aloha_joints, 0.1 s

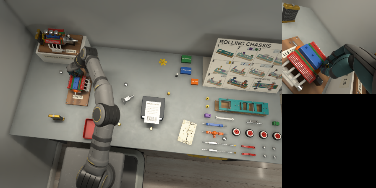R joints 14 63 52 59 -7 66 -82, 551 205 108, 0 2 -100, -15 99 2, 7, tips 13 27 104, 18 48 105, 3 45 105. Torso joints 522. Base. Camera 136 -186 1153, 31 3 -95, 11 -99 0
[0.252, 1.094, 0.907, 1.037, -0.121, 1.152, -1.431, 0.08, 0.013, 0.027, 0.104, 0.018, 0.048, 0.105, 0.003, 0.045, 0.105, 0.522, 0.000, 0.000, 0.000]

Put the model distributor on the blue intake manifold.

[0.251, 1.104, 0.903, 1.041, -0.123, 1.140, -1.437, 0.00, 0.013, 0.036, 0.101, 0.017, 0.043, 0.103, 0.004, 0.041, 0.103, 0.522, 0.000, 0.000, 0.000]
